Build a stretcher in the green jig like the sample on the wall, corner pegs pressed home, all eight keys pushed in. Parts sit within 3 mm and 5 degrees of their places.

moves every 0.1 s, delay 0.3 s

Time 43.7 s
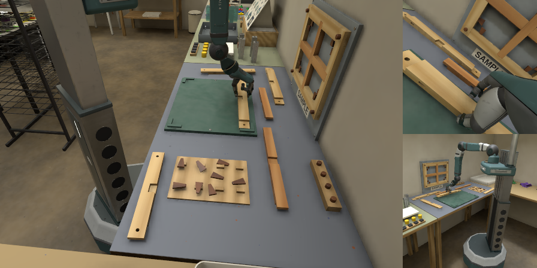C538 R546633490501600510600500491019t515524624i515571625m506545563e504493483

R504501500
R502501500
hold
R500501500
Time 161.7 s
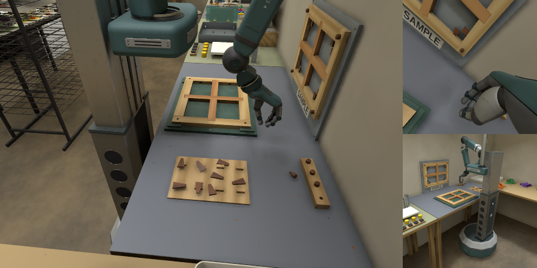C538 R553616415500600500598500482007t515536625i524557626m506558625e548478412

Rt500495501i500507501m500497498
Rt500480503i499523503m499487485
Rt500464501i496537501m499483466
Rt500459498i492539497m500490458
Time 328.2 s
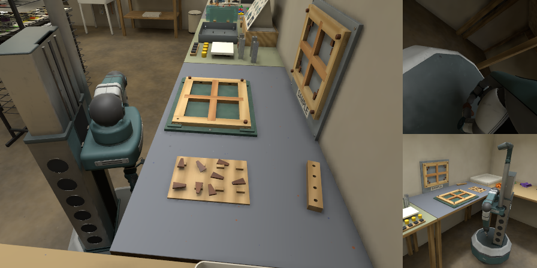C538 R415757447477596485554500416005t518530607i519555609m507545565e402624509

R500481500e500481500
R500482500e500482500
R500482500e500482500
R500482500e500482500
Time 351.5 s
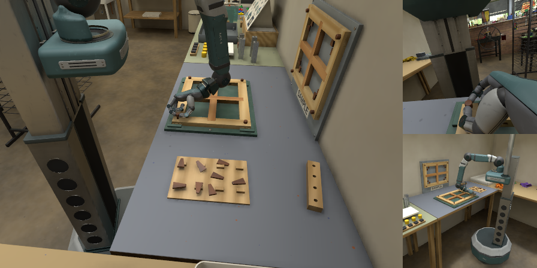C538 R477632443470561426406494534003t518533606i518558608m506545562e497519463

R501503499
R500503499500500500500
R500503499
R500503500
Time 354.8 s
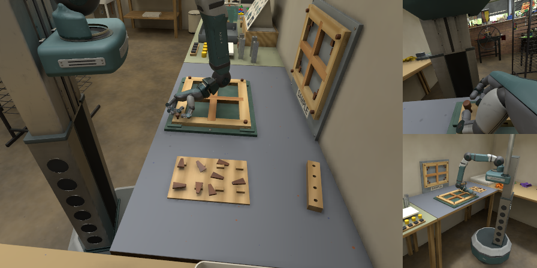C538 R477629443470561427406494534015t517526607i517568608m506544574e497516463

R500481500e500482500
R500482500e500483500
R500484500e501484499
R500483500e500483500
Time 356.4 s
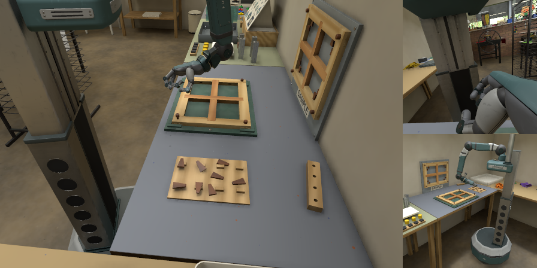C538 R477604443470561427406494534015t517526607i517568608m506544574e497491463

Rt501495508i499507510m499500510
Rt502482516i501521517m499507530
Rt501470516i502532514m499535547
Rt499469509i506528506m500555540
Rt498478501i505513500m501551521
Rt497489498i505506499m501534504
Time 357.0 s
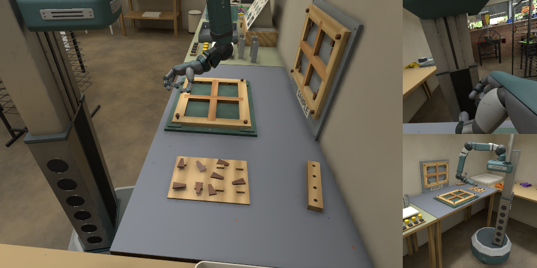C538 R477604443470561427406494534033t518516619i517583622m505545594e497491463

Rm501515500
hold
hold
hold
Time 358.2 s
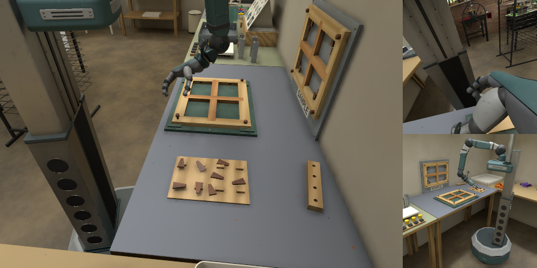C538 R478605444477560424419531549061t515511624i524586625m506588625e496481462

R502502499497518479500t500507500i500490500m500488500
R503502500498519480500t500501500i500495500m500496500
R503503500499520480500t500502500i500497500m500496500
R503502499500521480500t500504499i500497499
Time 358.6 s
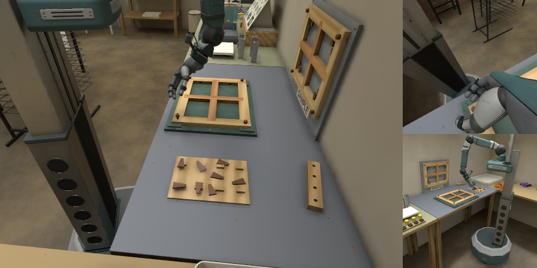C538 R479606444477562425449558563034t515523624i524572625m506573625e495472460

R503502498501522481500t502519495i499490498m500491497
R503503499502522482500t501507499i500496499m500497499
R503503499503522483500t502517495i499491498m500491497
R503503499504522483500t499490503i501505501m500503502
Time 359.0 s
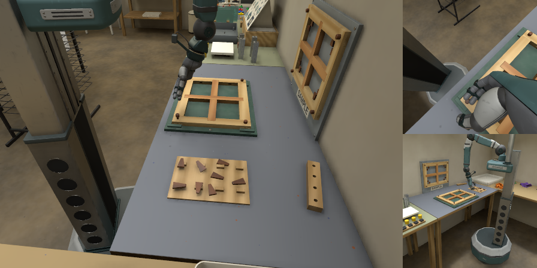C538 R480608444473568432489568572023t515529623i524566625m506568624e494465456

R503503499505522483500m500504502
R502504499506522484500
R502504499506523484500i500503501
R502504499508523484500
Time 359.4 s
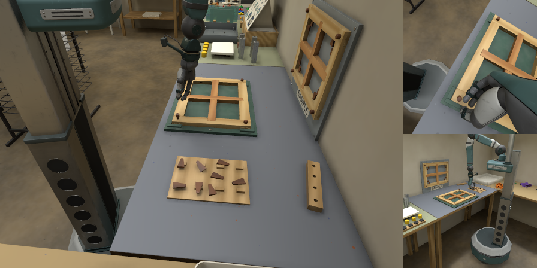C538 R481609444471578444530563572019t516531624i524565625m506566625e494463453

R502505498509522484500
R501505498509522485500
R501505498510522486500
R501506498511521485500
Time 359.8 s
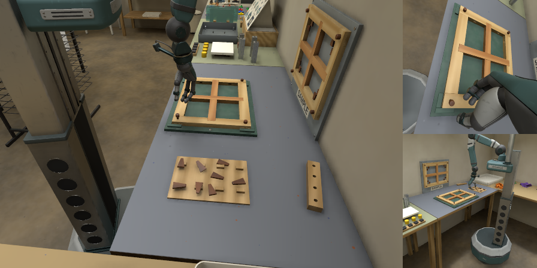C538 R482612444475589462566545561028t515526625i524568626m506568625e497466450

R501506498512521485500
R501506498513520486500
R500510498513517487500
R500515498511514489500
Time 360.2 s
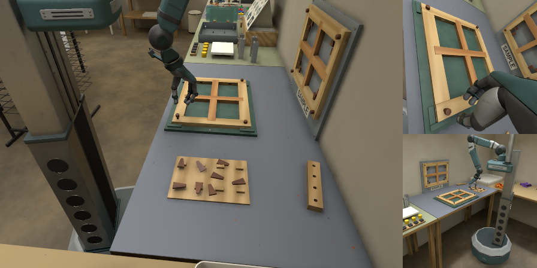C538 R483614445486598483589520540028t515526625i524568626m506568625e501476447

R500517499507508493500
R501516499503503497500
R500510500
R500504500
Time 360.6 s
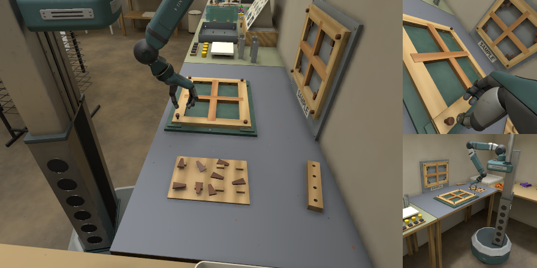C538 R483620445499600500597501522028t515526625i524568626m506568625e503493445

hold
hold
R500502499
R500505499500500501500
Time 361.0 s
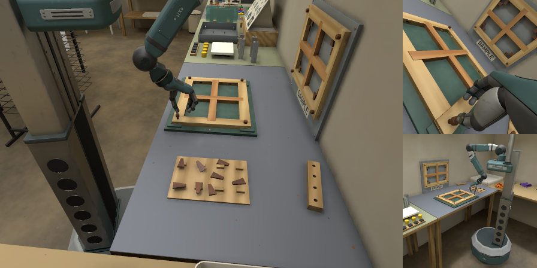C538 R483623445500600500598500522028t515526625i524568626m506568625e503496445

R500506500
R501504500
R500502501500499500500
R500502502
R501502502
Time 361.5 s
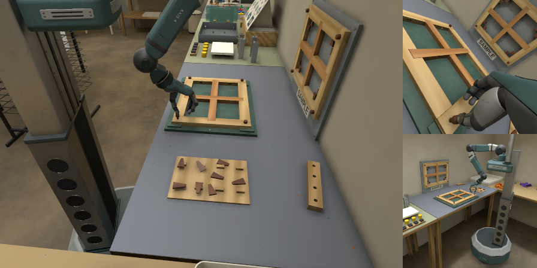C538 R483624445499600500598501522028t515525625i524568626m506568625e504497445

R501502502500499500500
Rt500501499
Rt499502499
hold
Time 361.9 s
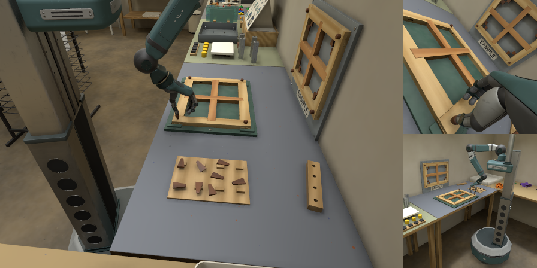C538 R483625445499600500597501522029t515524625i524568626m506568625e503497446

hold
Rt499503500
hold
R501501500
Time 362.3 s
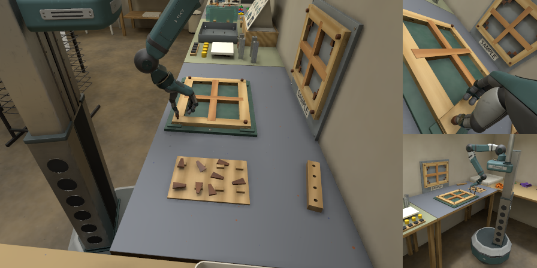C538 R483625445499600500597501523029t515524624i524568626m506568625e503497446

R502502500500500499500
R502504500
R502505500
R501505500
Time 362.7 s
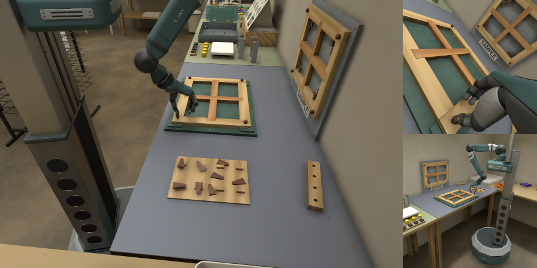C538 R483625445499600500597501523028t515526624i524568626m506568625e503497446

R501506500t499499500
hold
hold
Rt498498501
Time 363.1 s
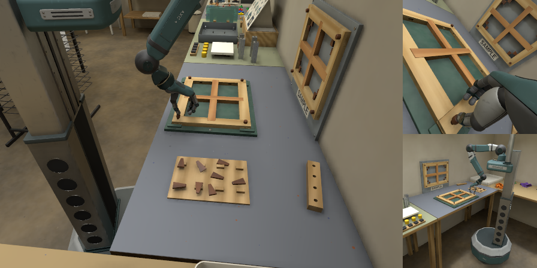C538 R484626446499600500597501523026t516527624i524568626m506568625e503498446

Rt498498501
Rt498497501
R499504499
hold
R498506498t498496501
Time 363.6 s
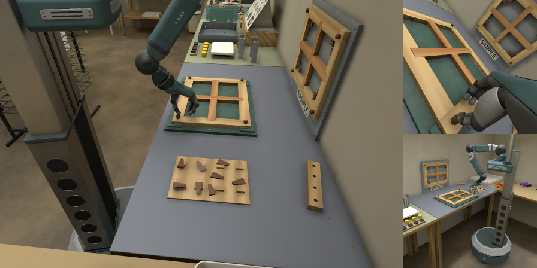C538 R484626446499600500597501523026t516527624i524568626m506568625e503498446

R499507498t497495501
R499508499
R499509499t497494501
Rt497493501
R500506499
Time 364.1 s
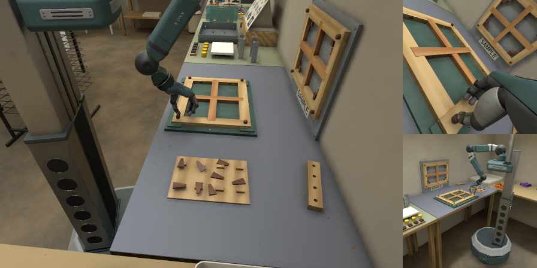C538 R484627445499600500597501523025t516528624i524568626m506568625e503499446

Rt498494501
hold
Rt498493501
R500507499
R500508499
R500509500
R500510500
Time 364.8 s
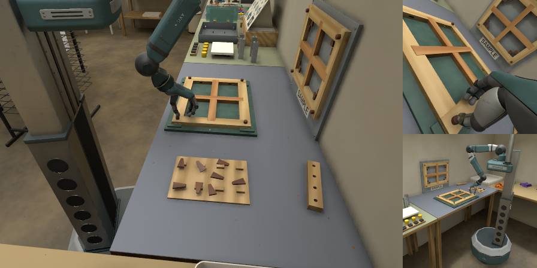C538 R484628445499600500597501523027t515526624i524568626m506568625e503500446

Rt498493502
R500510499t498492502
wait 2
R500501499t499491502
R500493499
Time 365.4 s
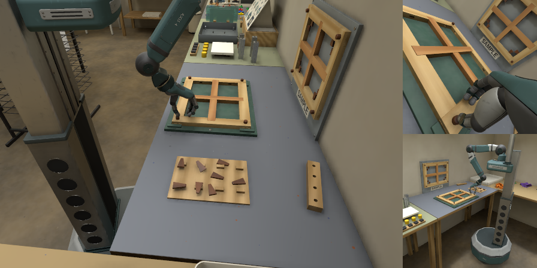C538 R483628445498600500597502523027t514527624i524568626m506568625e503499446

R500486499
R499482499t501503500
R500488500t501506499
Rt501506499
Rt501504499
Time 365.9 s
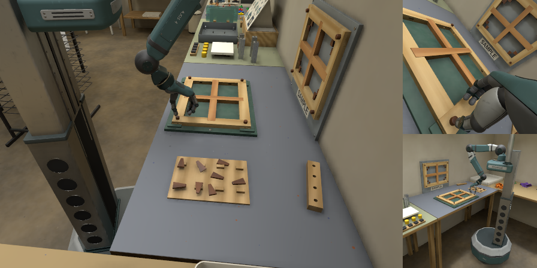C538 R484624445499600500597501523035t513518626i524568626m506568625e503495446

hold
hold
Rt500497501i499506501m500496498
Rt500485502i497518502m499483486
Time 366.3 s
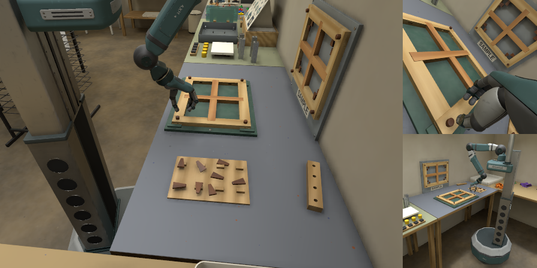C538 R484622445500600500597501523029t515524625i524568626m506568625e503494446

Rt500472501i496529501m499476469
Rt500468498i495530497m500481458
Rt501476497i494520496m501492465
Rm501498482
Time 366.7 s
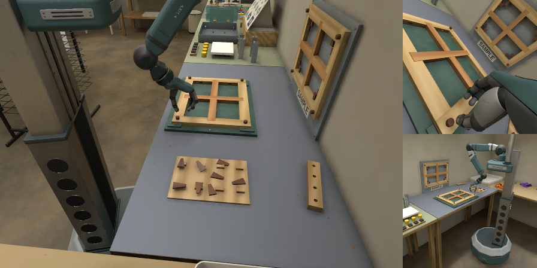C538 R484622445500600500597500523037t515517626i522580628m506557617e503495446

Rm500499494
Rm500500497
R500500497500501500500t499505501i499493501
R503502483499505500500t500515501i500487501
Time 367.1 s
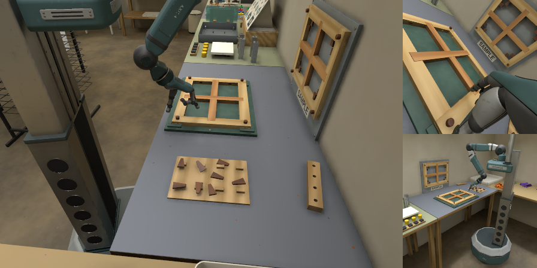C538 R484622445500600500597500523069t515489623i516604625m506543577e503495446

R507505467497510499500t500515500i500488501m500500499
R511508451496515499500t500512496i500493498
R512509440495518499500t500509491i500492490
R513509435494519499500t500512484i500489484
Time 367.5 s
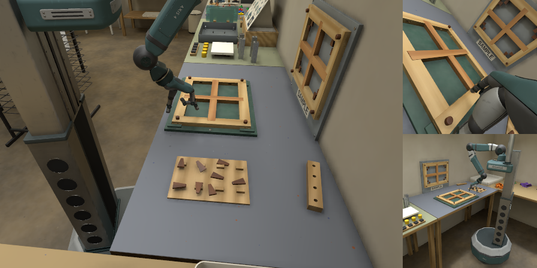C538 R484622441500600498598501518056t515498625i515594627m506544575e505496437

R513509434494517499500i501490484
R514509434493516500500t501511490i501491490
R514509434494514501500t501511496i501490496
R513509434494512501500t501507498i501490499
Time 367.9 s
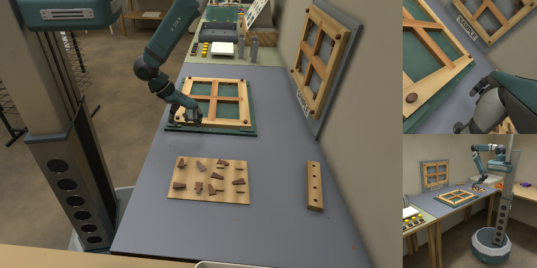C538 R489626416500600491600500492034t516513613i516580614m506543574e503497407

R513509434494510501500i500495500
R512508435494508502500i500497500
R511507438494507502500
R509506450495505502500t500502500
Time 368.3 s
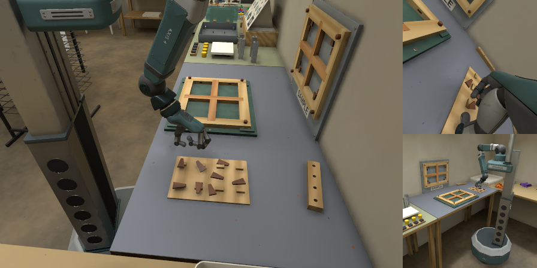C538 R493630392496599485597500475019t517523607i517570608m506543574e497496389

R507504464t500499500i500499500
R503502481498501501500t500505499i501494498m500500499
Rt500502500i500499500m500501500
Rt501506499i501495498m500500499
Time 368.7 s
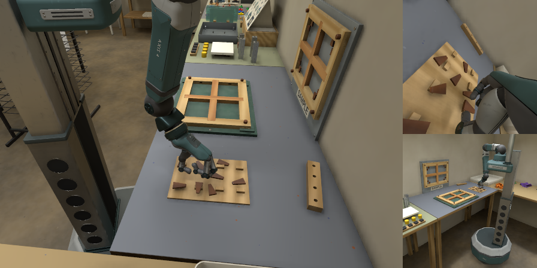C538 R498633365491597477594500465016t517525606i517567608m506543574e487494373

R500500500t500500501i499503501m500500501
R500501500
R501505500
R502509500t500499500i500501500
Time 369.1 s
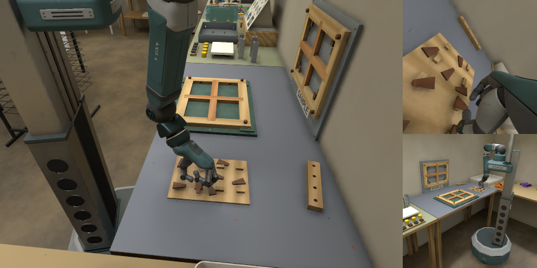C538 R498634362490597476593501464010t517528606i518564607m506543573e486494372

R501511500
R500510500
R500506500
hold
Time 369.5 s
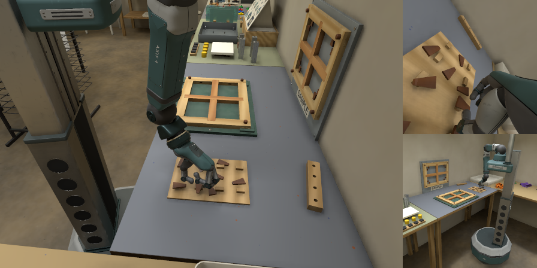C538 R499636362491597476593500464013t517527607i517567608m506543574e486498372

hold
hold
Rt500505500i500495500
hold
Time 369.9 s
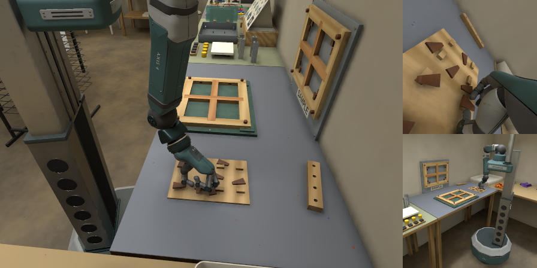C538 R499638362491597476593500464013t517527606i517567607m506543574e486499372

hold
Ri501495500
Ri501495500
Rt500498500
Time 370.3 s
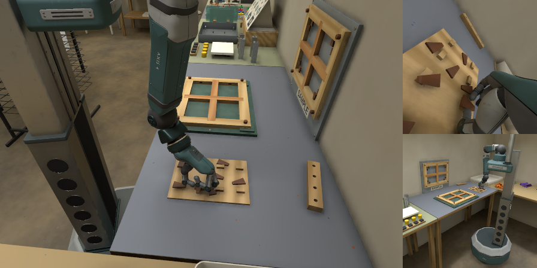C538 R499638362491597476593500464008t517531606i518563608m506543574e486499372

Ri500499500
Rt501501499i500499499m500500499
Ri500499499m500500497
Rt501503499i500497499
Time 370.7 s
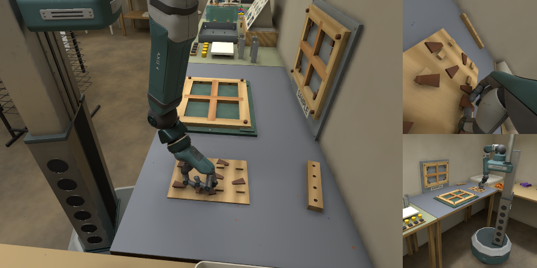C538 R499638362491597476593500464006t517531606i519559608m506543574e486499372

Rm500500497
Rm500500497
Rt500502500m500500497
Ri501497499m500500497
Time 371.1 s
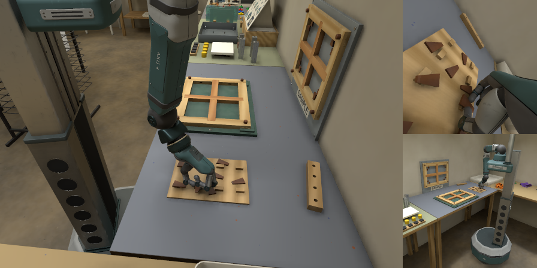C538 R499638362491597476593500464004t518532606i518559608m506543572e486499372

Rt500502499
Rt500503499i501496498m500501498
R500498499m500500497
R500494500t500504498i501495497
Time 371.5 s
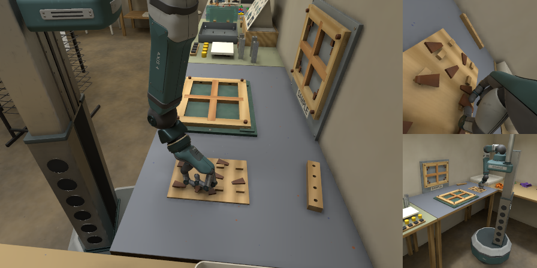C538 R499638362491597476593500464003t518533606i519559608m506543568e486499372

R500488500m500500497
R500482500t500505498i501494498m500501498
R500484500
R500492500m500501499
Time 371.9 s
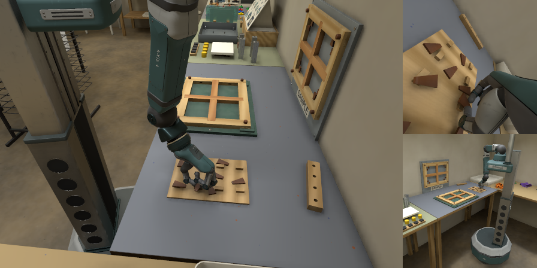C538 R499635362491597476593500464003t518533606i519558608m506544565e486496372

hold
hold
R496489509500499500500
R491479522499496500500
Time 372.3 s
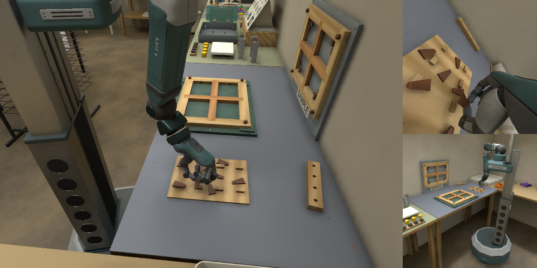C538 R499631362491597476593500464003t518533607i519558608m506545563e486492372

R484483540499492500500
R478493554499489500500t500506497
R477499561499486500500
R478499562500484500500t500506497i500494497
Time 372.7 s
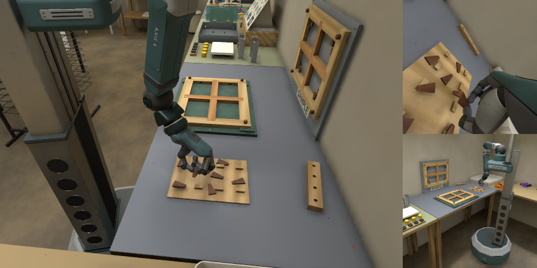C538 R495625371492597475595500470002t518534606i519556608m506545563e489488376

R480499563500481500500
R484499565500478500500
R489499566500475500500
R493499567500472500500
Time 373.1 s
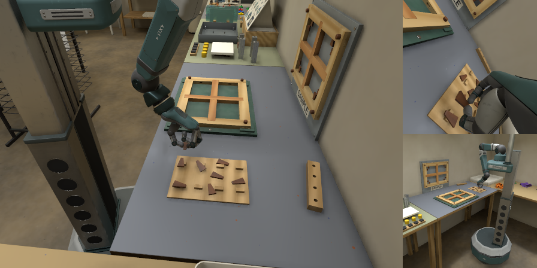C538 R487624397498596473600500493001t518534606i518556608m506545563e498495392

R495499568500470500500
R497499568500470499500
R496499568500470500500
R494499568500471500500
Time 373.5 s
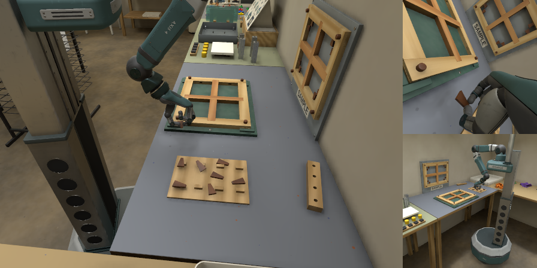C538 R484624424509596473595500532001t518535606i518556608m506545563e505500424

R490499568501472500500
R487500568501472500500
R483499567500473500500
R479499566501474500500
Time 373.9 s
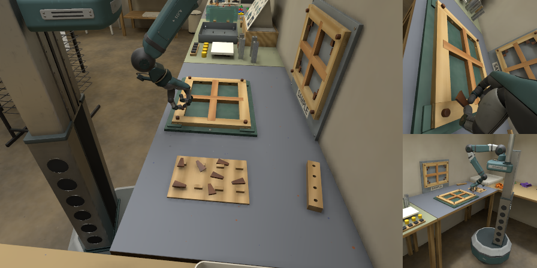C538 R483623452520596479573500569001t518535606i518556608m506545563e499498459

R475499565501476500500
R472499564501476500500
R469499562500477500500
R467498560500479500500
